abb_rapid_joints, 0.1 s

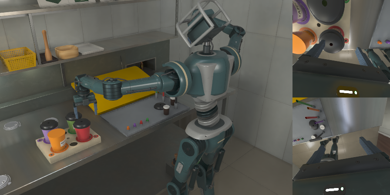R joints 130 62 -100 98 -67 113 -141, 401 -338 435, 0 0 -100, 0 -100 0, 110. L joints 111 81 -119 84 94 -82 -13, 414 542 181, 0 1 -100, -27 -96 -1, 97. Torso joints 490. Base. Camera -827 1086 902, 71 -56 -43, -63 -78 -2
T_ROB_R: MoveAbsJ [130.3,62.1,-99.6,97.5,-67.1,113.1,-141.4], vmax, fine, tool0;
T_ROB_R: g_MoveTo 110.0;
T_ROB_L: MoveAbsJ [110.8,80.8,-118.9,84.3,93.7,-81.9,-13.1], vmax, fine, tool0;
T_ROB_L: g_MoveTo 97.1;
Set_torso [490.2];
Set_base [0.0,0.0,0.0];

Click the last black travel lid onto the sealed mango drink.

T_ROB_L: MoveAbsJ [109.7,79.5,-117.6,92.6,92.8,-81.8,-4.8], vmax, fine, tool0;
T_ROB_L: g_MoveTo 98.9;
Set_base [0.1,0.2,0.0];
